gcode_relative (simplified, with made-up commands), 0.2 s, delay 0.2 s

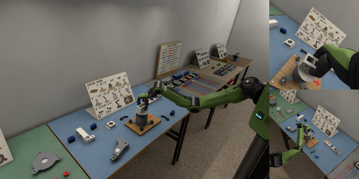R 610 -449 164, 0 0 -100, 60 -80 -1, 33, tips 14 22 124, 23 70 125, 6 70 125, -11 43 56. Base. Camera 858 523 826, -16 -87 -46, -99 15 6

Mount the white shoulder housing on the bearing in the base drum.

G91 G1 X-0.3 Y0.2 Z-4.3 A0.0 B0.0 C0.0 S18.1
